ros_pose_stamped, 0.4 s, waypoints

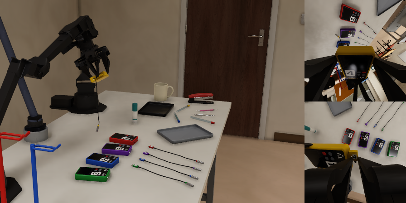R 282 -27 304, 19 7 -98, 26 -97 -2, 10. L 264 70 277, 49 -54 -68, 86 19 47, 65. Camera 744 -1435 611, -16 95 -27, 98 17 2
right_pose: {position: {x: 0.2825, y: -0.0266, z: 0.3037}, orientation: {x: -0.987, y: -0.127, z: -0.099, w: 0.022}}
right_gripper: {position: 0.0102}
left_pose: {position: {x: 0.2636, y: 0.0697, z: 0.2771}, orientation: {x: 0.634, y: 0.662, z: -0.026, w: 0.398}}
left_gripper: {position: 0.0652}

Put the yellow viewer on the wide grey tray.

right_pose: {position: {x: 0.2782, y: -0.0279, z: 0.3032}, orientation: {x: -0.986, y: -0.135, z: -0.096, w: 0.011}}
right_gripper: {position: 0.0000}
left_pose: {position: {x: 0.2598, y: 0.0672, z: 0.2777}, orientation: {x: 0.639, y: 0.657, z: -0.027, w: 0.400}}
left_gripper: {position: 0.0589}
